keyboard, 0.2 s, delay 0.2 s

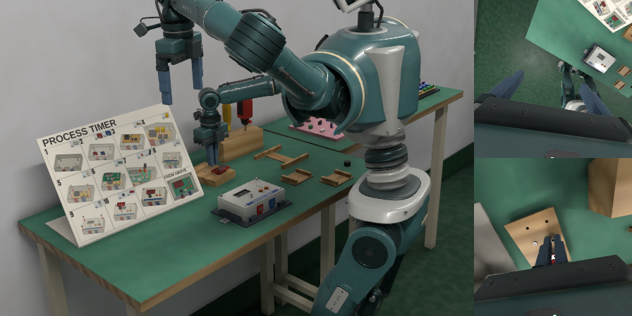R -112 774 1840, 0 100 0, 71 0 71, 7. L -134 380 1300, 0 100 0, 48 0 88, 110. Base. Camera 818, -2 38 92, 100 4 0

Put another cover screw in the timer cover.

R> d9 r19 s33 x7
